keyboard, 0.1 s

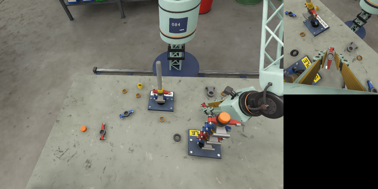R 240 744 358, -30 87 40, 81 1 59, 34. Camera 837, -12 84 53, 99 14 0

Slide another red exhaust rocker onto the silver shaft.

> a6 r22 w1 q2 j1 x34
